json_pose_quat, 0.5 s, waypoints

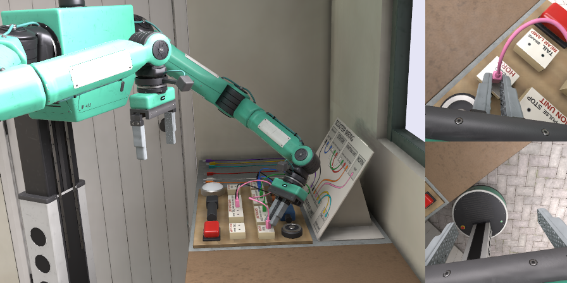R 456 -245 375, 0 0 -100, 1 -100 0, 110. L 576 146 44, -33 -58 -74, -87 50 0, 12. Base. Camera 1026 -1109 671, -43 86 -27, 90 43 -5
{"right": {"position": [0.456, -0.245, 0.375], "rotation": [0.000, -1.000, -0.005, 0.002], "gripper": 0.110}, "left": {"position": [0.576, 0.146, 0.044], "rotation": [0.311, 0.466, -0.808, 0.181], "gripper": 0.012}, "base": [0.000, 0.000, 0.000]}

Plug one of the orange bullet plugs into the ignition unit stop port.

{"right": {"position": [0.456, -0.244, 0.375]}, "left": {"position": [0.578, 0.149, 0.051], "rotation": [0.310, 0.463, -0.810, 0.181], "gripper": 0.018}}
